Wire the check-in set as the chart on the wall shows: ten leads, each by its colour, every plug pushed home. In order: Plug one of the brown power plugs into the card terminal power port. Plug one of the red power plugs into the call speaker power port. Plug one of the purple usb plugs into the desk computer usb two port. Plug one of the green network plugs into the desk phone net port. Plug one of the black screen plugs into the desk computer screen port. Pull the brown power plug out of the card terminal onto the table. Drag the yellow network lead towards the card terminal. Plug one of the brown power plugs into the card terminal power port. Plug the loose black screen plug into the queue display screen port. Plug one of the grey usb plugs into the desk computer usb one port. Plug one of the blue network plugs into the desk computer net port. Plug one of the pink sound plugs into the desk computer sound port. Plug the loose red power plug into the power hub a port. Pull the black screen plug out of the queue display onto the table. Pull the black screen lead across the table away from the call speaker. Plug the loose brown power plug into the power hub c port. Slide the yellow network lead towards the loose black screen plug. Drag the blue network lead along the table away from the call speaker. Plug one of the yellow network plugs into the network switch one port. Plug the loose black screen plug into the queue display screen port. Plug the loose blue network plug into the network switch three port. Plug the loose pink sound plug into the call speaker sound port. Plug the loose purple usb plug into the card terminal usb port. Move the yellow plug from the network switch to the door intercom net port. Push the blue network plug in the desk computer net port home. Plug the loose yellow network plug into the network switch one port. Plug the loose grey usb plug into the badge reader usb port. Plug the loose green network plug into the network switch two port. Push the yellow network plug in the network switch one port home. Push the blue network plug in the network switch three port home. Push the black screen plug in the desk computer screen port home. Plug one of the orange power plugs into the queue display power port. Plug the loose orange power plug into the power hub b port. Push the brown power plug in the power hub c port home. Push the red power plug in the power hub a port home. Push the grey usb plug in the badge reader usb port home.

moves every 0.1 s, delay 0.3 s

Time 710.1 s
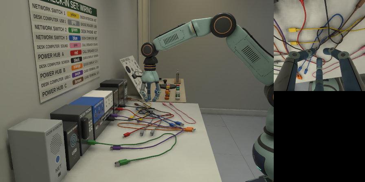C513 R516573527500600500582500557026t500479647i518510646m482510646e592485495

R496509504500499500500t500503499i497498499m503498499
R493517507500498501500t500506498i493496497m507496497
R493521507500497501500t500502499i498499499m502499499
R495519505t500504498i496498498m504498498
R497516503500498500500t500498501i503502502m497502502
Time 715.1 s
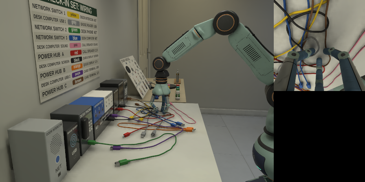C513 R530590531500600500599500512026t500479647i518510647m482510647e596482497

R500494500
R500488500
R500483501
R500478501
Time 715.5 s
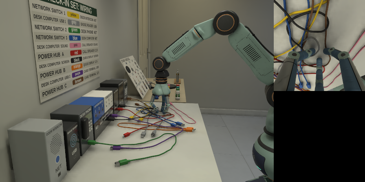C513 R530590531500600500599500512026t500479647i518510647m482510647e597482496

R500474500
R501479500t500501500
R500485500
R500493500
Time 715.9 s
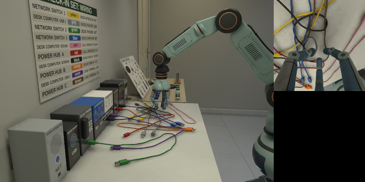C513 R530581531499600500599501512027t500478647i518510647m482510647e600479495

R500498500
hold
Rt500501499
Rt500498499i503502500m497502500
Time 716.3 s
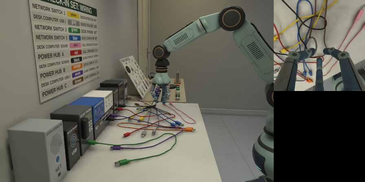C513 R531576531500600500599500512026t500479647i518510647m482510647e601478494

R502502500500500497500
R504505499501500495500t500494500i505503500m495503500
R506511499501500496500t500495500
R508515499t500493500i505503500m495503500
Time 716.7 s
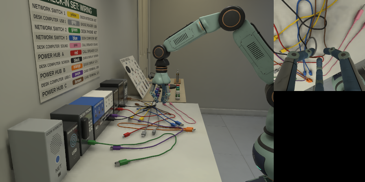C513 R531576531501600500599499511031t500477646i520512647m480512647e601478494

R509517500t500495500
R509518500t500496500i504502500m496502500
R508517500t500499500
R506514500t500499500i503501500m497501500
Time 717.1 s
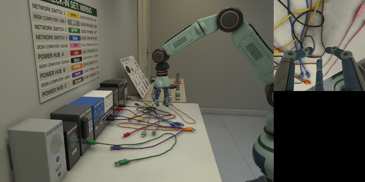C513 R534582531505600501599495511044t500469646i525515647m475515647e599479495

R504510500i502501500m498501500
R502507500t500498500i502501500m498501500
R498504500
R494501499
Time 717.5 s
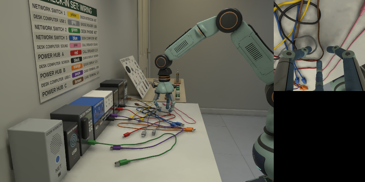C513 R537589531505600501599495511050t500467647i528516647m472516647e599480496

R490499499t500499500
R488497498
R486493498
R486489498
